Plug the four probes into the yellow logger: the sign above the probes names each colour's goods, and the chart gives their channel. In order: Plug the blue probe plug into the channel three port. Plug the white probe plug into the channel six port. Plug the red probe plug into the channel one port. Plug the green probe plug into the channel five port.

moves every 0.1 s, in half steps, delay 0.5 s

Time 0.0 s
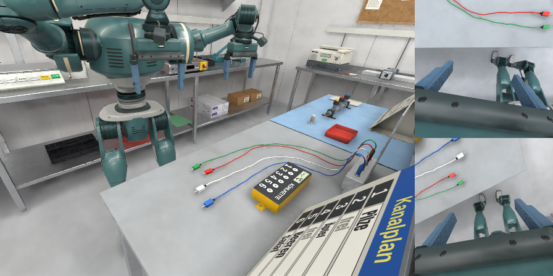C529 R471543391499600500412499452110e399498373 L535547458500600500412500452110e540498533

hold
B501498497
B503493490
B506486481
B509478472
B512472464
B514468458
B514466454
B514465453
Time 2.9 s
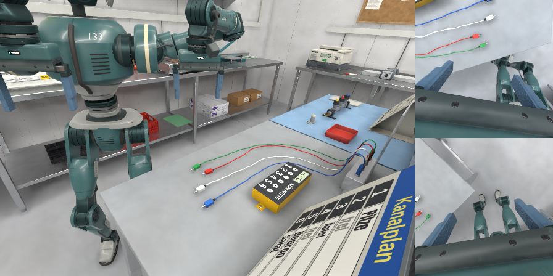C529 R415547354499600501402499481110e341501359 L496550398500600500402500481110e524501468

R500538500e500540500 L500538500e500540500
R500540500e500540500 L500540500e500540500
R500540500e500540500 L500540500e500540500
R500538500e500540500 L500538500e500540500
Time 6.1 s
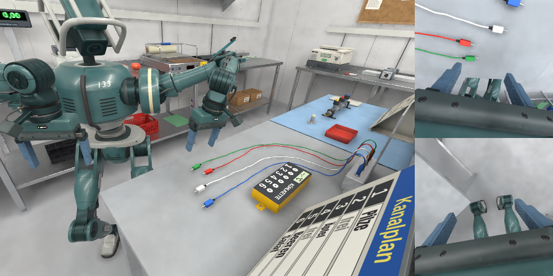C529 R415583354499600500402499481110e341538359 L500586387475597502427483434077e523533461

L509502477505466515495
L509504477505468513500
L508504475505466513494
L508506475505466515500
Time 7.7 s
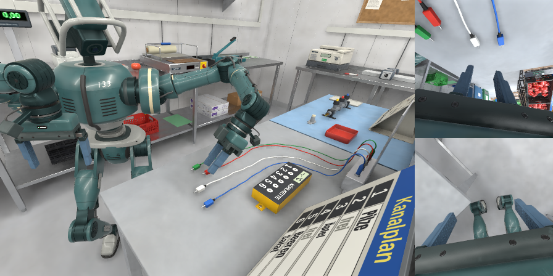C529 R415583354499600501402499481110e341538359 L507592367446579473525484405039e525538456

L509534479504472511500
L506524483502478509500
L505516489503484507500
L501508494501492504500
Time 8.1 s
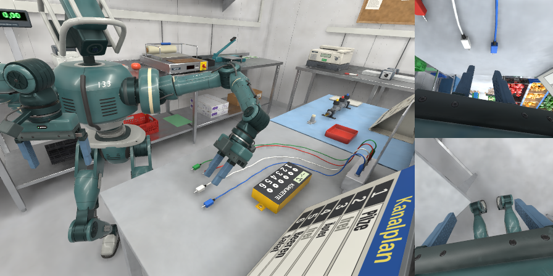C529 R415583354499600500402499481110e341538359 L508599362445574462550492413035e527544456

hold
hold
hold
L495516497
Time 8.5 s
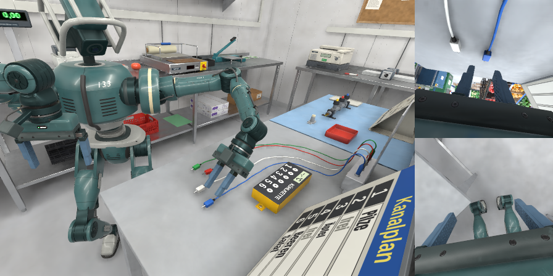C529 R415583354499600501402499481110e341538359 L510605358447571453565499424035e528548456

L490530492500502500497
L492536492500504500500e502510482
L495530495500502500496e503514488
L498526500e502510492
L498520500e501506496
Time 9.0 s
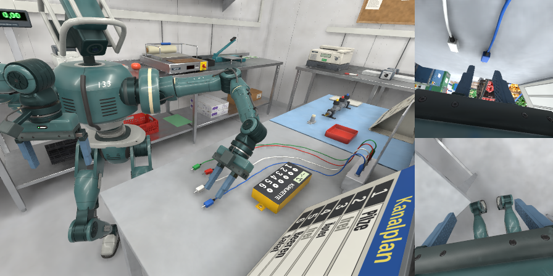C529 R415583354499600501402499481110e341538359 L510605358447571453567500426035e528548456

L500512500
hold
hold
L500504500500500500470
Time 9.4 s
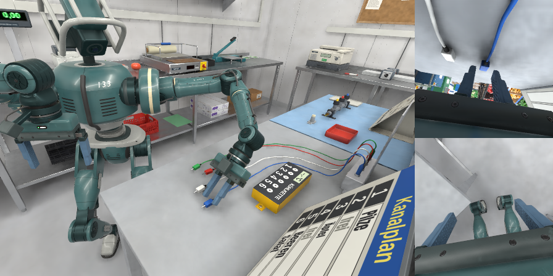C529 R415583354499600501402499481110e341538359 L509612356447571454566500425031e528549452

hold
hold
L502504498500500498500
hold
hold
